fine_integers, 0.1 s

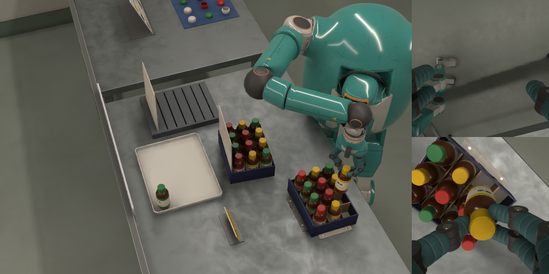R 430 -40 211, 0 -1 -100, 30 95 -1, 15, tips 0 -17 145, 12 16 146, -12 16 146. L 296 484 287, -1 0 -100, 100 9 -1, 90, tips 0 54 146, 12 -53 147, -12 -53 147. Base. Camera 1572 -209 1619, -64 -15 -75, -18 98 -4
43035,-4007,21071,4709,31012,-159,1503,0,-1652,14474,1152,1550,14642,-1151,1571,14621,29567,48391,28669,-21162,-23176,64,9009,0,5437,14563,1151,-5269,14686,-1152,-5294,14673,0,0,0

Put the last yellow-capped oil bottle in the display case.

43067,-3713,17831,4685,30986,-72,39,0,-68,13775,1151,309,14131,-1152,461,14182,29564,48297,28693,-21169,-23182,75,9009,0,5437,14563,1152,-5269,14686,-1152,-5294,14673,0,-3,0
